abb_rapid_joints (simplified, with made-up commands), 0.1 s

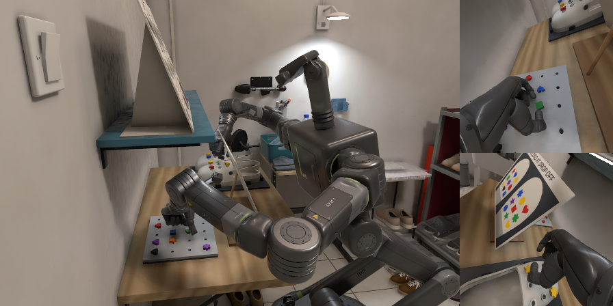R joints 95 94 -58 133 118 -66 -9, 353 -261 125, -4 12 -99, 62 78 7, 14, tips 17 26 107, 17 67 108, 7 43 74, -10 40 66, -22 39 60. L joints 91 38 -72 95 99 -66 -13, 526 57 22, -17 -9 -98, -37 93 -2, 16, tips 17 -24 107, 18 -67 108, 7 -43 68, -10 -41 60, -22 -40 54. Torso joints 131. Base. Camera 569 913 514, -19 -94 -29, -98 20 -1
T_ROB_R: MoveAbsJ [94.6,94.4,-58.0,133.3,118.4,-65.9,-9.2], v10, fine, tool0;
T_ROB_R: g_MoveTo 14.2;
T_ROB_R: Set_thumb [17.0,26.2,106.6];
T_ROB_R: Set_index [17.4,67.3,107.6];
T_ROB_R: Set_middle [6.6,43.3,74.1];
T_ROB_R: Set_ring [-10.2,40.4,66.2];
T_ROB_R: Set_little [-21.6,39.0,59.8];
T_ROB_L: MoveAbsJ [91.0,38.0,-71.9,95.2,99.3,-65.6,-12.6], v10, fine, tool0;
T_ROB_L: g_MoveTo 16.4;
T_ROB_L: Set_thumb [17.5,-24.1,107.0];
T_ROB_L: Set_index [17.8,-67.5,108.1];
T_ROB_L: Set_middle [6.5,-43.5,67.7];
T_ROB_L: Set_ring [-10.0,-40.9,60.0];
T_ROB_L: Set_little [-21.7,-40.1,54.5];
Set_torso [130.9];
Set_base [0.0,0.0,0.0];

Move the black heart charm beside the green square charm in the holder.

T_ROB_R: Set_thumb [17.0,26.2,107.2];
T_ROB_R: Set_index [17.4,66.8,107.5];
T_ROB_R: Set_middle [6.6,43.4,73.6];
T_ROB_R: Set_ring [-10.2,40.4,66.4];
T_ROB_R: Set_little [-21.1,38.9,59.3];
T_ROB_L: MoveAbsJ [93.1,39.8,-72.0,96.4,95.3,-65.1,-9.0], v150, fine, tool0;
T_ROB_L: g_MoveTo 22.3;
T_ROB_L: Set_thumb [17.0,-20.8,106.8];
T_ROB_L: Set_index [17.3,-72.0,107.6];
T_ROB_L: Set_middle [6.5,-43.5,73.3];
T_ROB_L: Set_ring [-10.1,-41.0,63.0];
T_ROB_L: Set_little [-20.9,-38.7,57.3];
Set_base [0.2,0.0,0.0];
